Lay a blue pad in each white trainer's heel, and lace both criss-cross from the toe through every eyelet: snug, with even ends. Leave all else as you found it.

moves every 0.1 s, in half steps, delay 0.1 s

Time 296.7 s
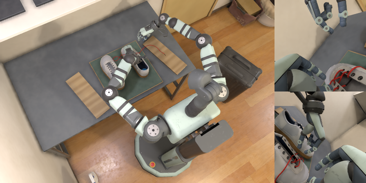C569 R530833463473595486410470467008t513524605i513554605m506536563r492534556e615781430 L513843446503598520536517408006t513474605i513448605m505463562r492466555e486795355

L523496503479474516500
L523496503479474516500e598462557
L517500501483478514500e588464544
L510506500490486510500e559482526
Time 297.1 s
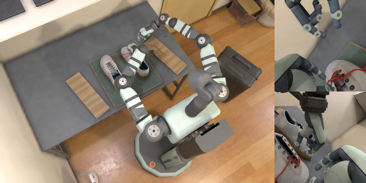C569 R530833463473595486410470467008t513524605i513554605m506536563r492534556e615781430 L517843446489599504551509415006t513474605i513448605m505463562r492466555e504788368

L504510498496492505500
L501506496499498502500
hold
hold
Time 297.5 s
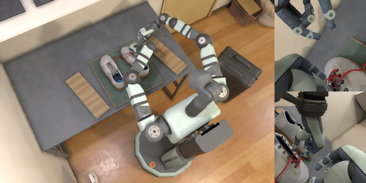C569 R530833463473595486410470467008t513524605i513554605m506536563r492534556e615781430 L519844447484599498557508418006t513474605i513448605m505463562r492466555e512785371

R501498496
L501500498499502502500t500497500i500501501
L501502498496504505500t500497499i500501500
L501504498491506508500t500493499i500504499m500500498r500500498e525490508
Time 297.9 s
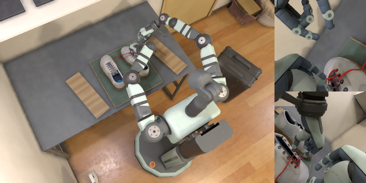C569 R530833463473595486410470467008t513524605i513554605m506536563r492534556e615781430 L519844447484599497556507418005t513473605i513448605m505463562r492466555e512785371

L504506498486510514500t500499500i500502500m500500501r499500500
L506508499482514519500t500498499i500503499m500500499r500500499e548488514
L506512499479518522500t500502501i500499501m500500501r500500501e554492516
L503510500479518522500e554496513
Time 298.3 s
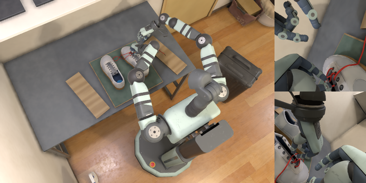C569 R530833463473595486410470467008t513524605i513554605m506536563r492534556e615781430 L520846447473595489549504413000t513470604i513451605m505463562r491466555e519783373

L503512497482516519500i500499501e547504513
L501512496486512514500
L498512496492506509500
L495514493
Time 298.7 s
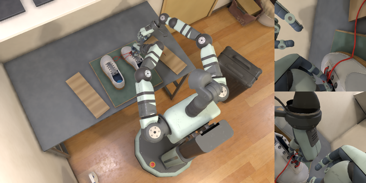C569 R530833463473595486410470467008t513524605i513554605m506536563r492534556e615781430 L520849447459589481539498408002t513471605i513450606m505463562r492466555e528783375

L495514493
L494514492500500500500
L495514493
L495512493
